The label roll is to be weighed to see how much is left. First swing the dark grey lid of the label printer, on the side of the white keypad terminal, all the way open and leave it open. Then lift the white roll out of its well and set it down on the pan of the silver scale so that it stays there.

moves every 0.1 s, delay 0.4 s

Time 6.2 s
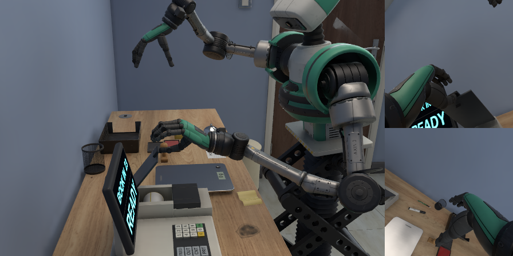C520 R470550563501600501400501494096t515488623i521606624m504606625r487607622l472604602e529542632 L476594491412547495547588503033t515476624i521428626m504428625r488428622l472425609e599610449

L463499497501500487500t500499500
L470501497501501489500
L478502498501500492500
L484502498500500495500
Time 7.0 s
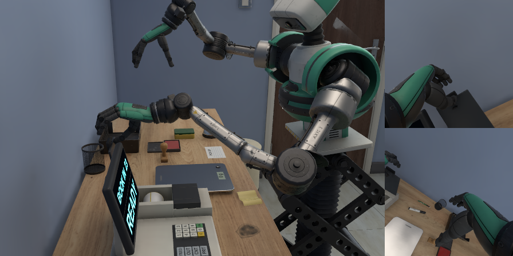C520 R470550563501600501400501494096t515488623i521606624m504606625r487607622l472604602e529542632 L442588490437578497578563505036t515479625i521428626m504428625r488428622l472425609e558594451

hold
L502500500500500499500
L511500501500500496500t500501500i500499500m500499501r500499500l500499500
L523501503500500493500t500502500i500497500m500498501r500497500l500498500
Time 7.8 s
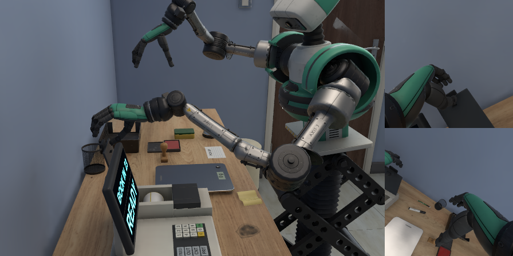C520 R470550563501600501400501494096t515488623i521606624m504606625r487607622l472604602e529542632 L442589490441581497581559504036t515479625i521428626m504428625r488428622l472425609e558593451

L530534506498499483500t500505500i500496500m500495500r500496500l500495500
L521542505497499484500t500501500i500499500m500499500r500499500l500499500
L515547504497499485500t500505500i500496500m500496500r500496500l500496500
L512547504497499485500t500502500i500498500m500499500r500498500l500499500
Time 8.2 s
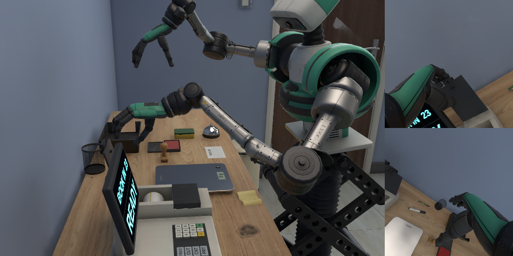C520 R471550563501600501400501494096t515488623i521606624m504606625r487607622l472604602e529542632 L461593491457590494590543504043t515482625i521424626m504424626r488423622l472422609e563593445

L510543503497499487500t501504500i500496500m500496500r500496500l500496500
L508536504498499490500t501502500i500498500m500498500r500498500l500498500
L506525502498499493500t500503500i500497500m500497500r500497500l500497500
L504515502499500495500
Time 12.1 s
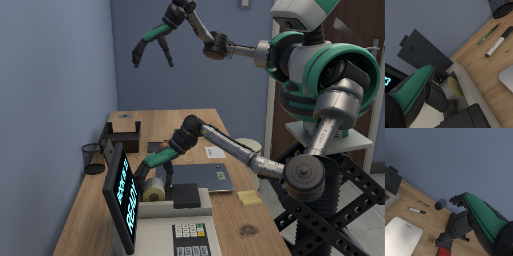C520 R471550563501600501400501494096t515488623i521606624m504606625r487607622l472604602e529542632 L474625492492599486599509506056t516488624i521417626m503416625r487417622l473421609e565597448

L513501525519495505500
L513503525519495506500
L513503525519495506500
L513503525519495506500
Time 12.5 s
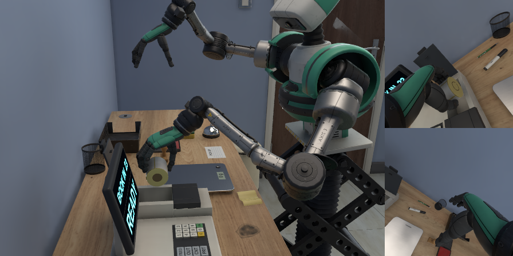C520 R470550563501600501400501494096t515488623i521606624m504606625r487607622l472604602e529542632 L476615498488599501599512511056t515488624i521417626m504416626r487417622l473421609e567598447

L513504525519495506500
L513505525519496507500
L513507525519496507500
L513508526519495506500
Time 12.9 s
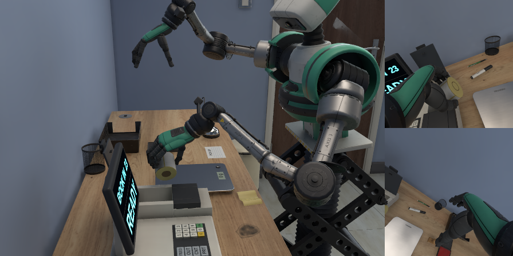C520 R470550563501600501400501494096t515488623i521606624m504606625r487607622l472604602e529542632 L482616509480595526596515522056t515488624i521417626m504416626r487417622l473421609e575605450

L513510526519495506500
L513513526519495506500e533514521
L513516525519495506500
L512518526519495506500
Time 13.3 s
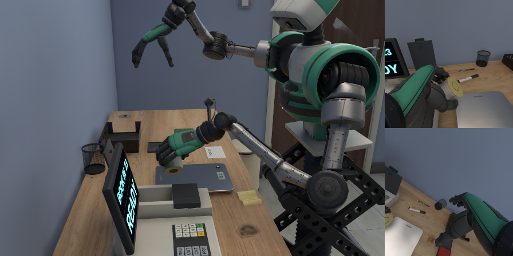C520 R470550563501600501400501494096t515488623i521606624m504606625r487607622l472604602e529542632 L488619522469580550593515533056t514488624i521417626m504416626r487417622l473421609e589613456

L511520526519495507500
L511522526519495507500
L512523526519495506500
L511521524518495506500
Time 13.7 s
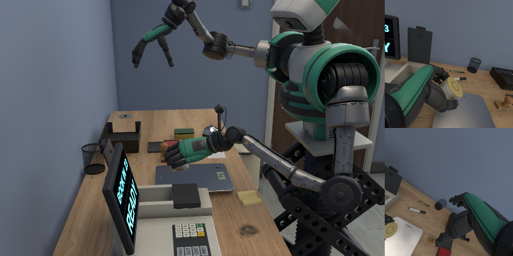C520 R470550563501600501400501494096t515488623i521606624m504606625r487607622l472604602e529542632 L493624533459562567589512544056t514488624i521417626m504416626r487417622l473421609e603619466

L508516518513496505500
L506511513509498503500
L503506506505499501500
L501502503
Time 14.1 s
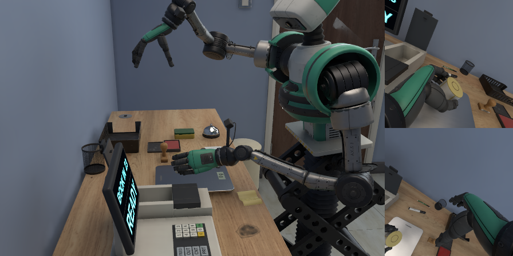C520 R470550563501600501400501494096t515488623i521606624m504606625r487607622l472604602e529542632 L497631543451542577586507551056t514488624i521417626m504416626r487417622l473421609e615621479

hold
hold
hold
hold
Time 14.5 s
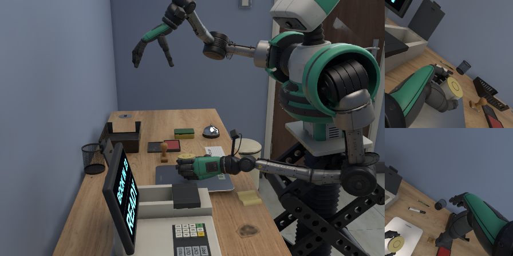C520 R470550563501600501400501494096t515488623i521606624m504606625r487607622l472604602e529542632 L500636549447528580584502555056t514488624i521417626m504416626r487417622l473421609e623620492

hold
L500502499
L500504500
L500506500
L501505500
L501506500
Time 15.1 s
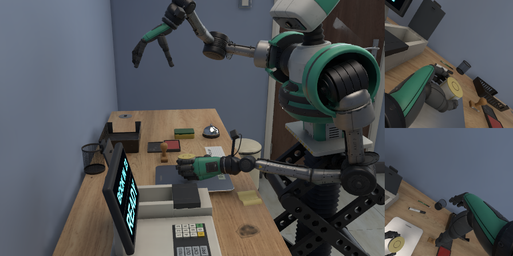C520 R470550563501600501400501494096t515488623i521606624m504606625r487607622l472604602e529542632 L500636549447528580584502555056t514488624i521417626m504416626r487417622l473421609e623620492

L500505500
L500505500
L500505499
L500506500
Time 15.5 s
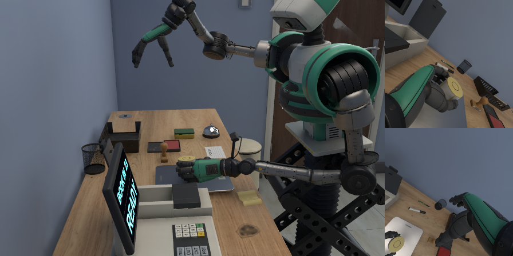C520 R470550563501600501400501494096t515488623i521606624m504606625r487607622l472604602e529542632 L500639549447528580584502555056t514488624i521417626m504416626r487417622l473421609e623620493

L500507500
L500498500500500500500
Li500511499r501503499
hold
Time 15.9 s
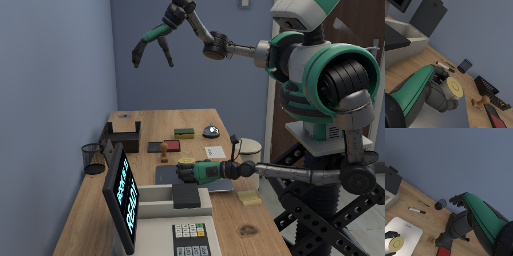C520 R471550563501600501400501494096t515488623i521606624m504606625r487607622l472604602e529542632 L500641549447528580584502555056t515488624i521417626m504416626r487418622l473421609e623620494

hold
hold
hold
L500500500t500480497i500510499r500502500
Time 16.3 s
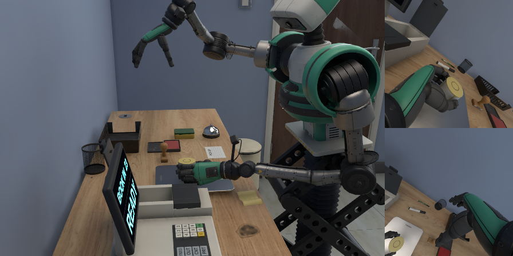C520 R470550563501600501400501494096t515488623i521606624m504606625r487607622l472604602e529542632 L500640549447528580584502555056t515488624i521417626m504416626r488418621l473421609e623620493

L500502500t500486499i500507500m500505499
Lt500495500i500502500m500502500r500501500
Lt500501500i500499500m500499500r500499500l500499500
Lt499501500i500499500m500499500r500498500l500498500
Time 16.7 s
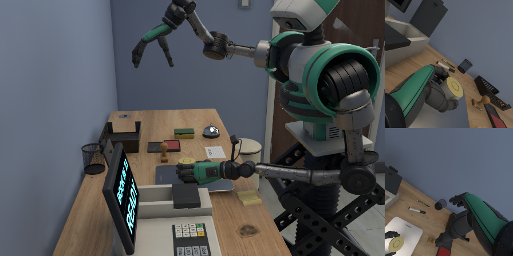C520 R470550563501600501400501494096t515488623i521606624m504606625r487607622l472604602e529542632 L500640549447528580584502555056t515488624i521417625m504416626r488418621l473421609e623620494

Lt499501500i500498500m500498500r500497500l500497500
Lt499502500i500498500m500498500r500497500l500497500
Lt500503500i500497500m500497500r500497500l500497500
Lt500503500i500499500m500499500l500497500
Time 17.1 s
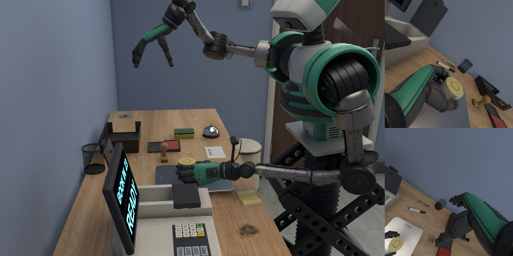C520 R470550563501600501400501494096t515488623i521606624m504606625r487607622l472604602e529542632 L500641549447528580584502555060t515490624i521415626m504415626r488417621l473420609e623620494

Lt500504500i500498500m500498500r500497500l500495500
L503497497i500498500m500498500r500496500l500495500
L506494493t500503500i500497500m500497500
L510490487t500504500i500496500m500496500r500496500l500495498
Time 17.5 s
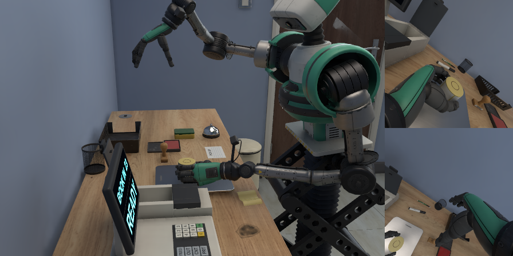C520 R470550563501600501400501494096t515488623i521606624m504606625r487607622l472604602e529542632 L500641549447528580584502555065t515493625i521413626m504413626r488414621l473415609e623620494

L512485482
L514477480t500505500i500495500m500495500r500495500l500493497
L515468481
L514461483t501504500i499496500m500496500r500495500l499493497
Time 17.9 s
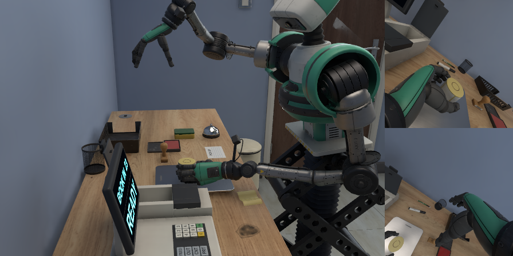C520 R470550563501600501400501494096t515488623i521606624m504606625r487607622l472604602e529542632 L502639547447528580584502555071t515496625i521410626m504410626r488410621l473411609e624619492

L513457485t501503500i499497500m500497500r500496500
L511460487t500503500i500497500m500497500l499495498e504494477
L509466489r500498500l499496498e502495480
L506475492e500497486
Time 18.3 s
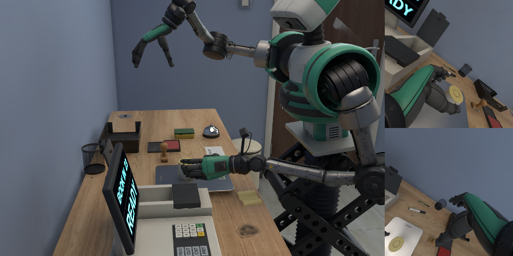C520 R470550563501600501400501494096t515488623i521606624m504606625r487607622l472604602e529542632 L507629539447528580584502555082t515502625i521405626m504405626r488404621l473407608e629617483

L504483495l500498499e500498492
L502492498e500499496
hold
L500500500
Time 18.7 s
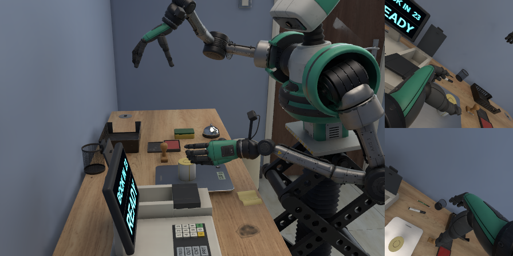C520 R470550563501600501400501494096t515488623i521606624m504606625r487607622l472604602e529542632 L511612534447528580584502555089t515505625i521401626m504401626r488400621l472403606e631614473

hold
hold
hold
hold
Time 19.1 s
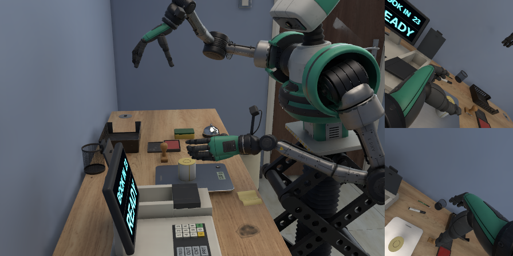C520 R470550563501600501400501494096t515488623i521606624m504606625r487607622l472604602e529542632 L511610533447528580584502555089t515506625i521401626m504401626r488400621l472402605e631614472

hold
hold
hold
hold
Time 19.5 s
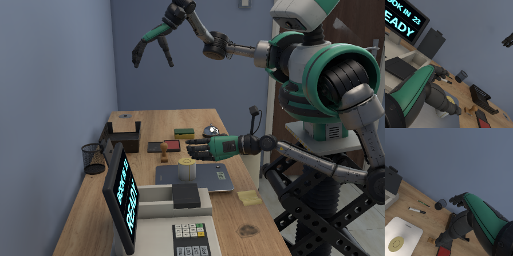C520 R470550563501600501400501494096t515488623i521606624m504606625r487607622l472604602e529542632 L511610533447528580584502555089t515506625i521401626m504401626r488400621l472402605e631614471

hold
hold
hold
hold
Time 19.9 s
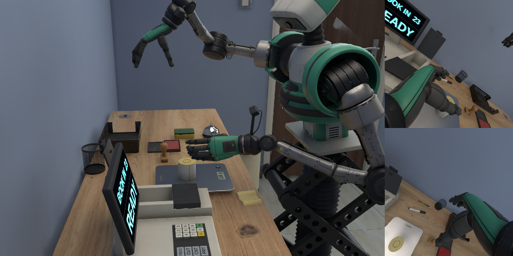C520 R470550563501600501400501494096t515488623i521606624m504606625r487607622l472604602e529542632 L511610533447528580584502555089t515506625i521401626m504401626r488400621l472402605e631614471

done
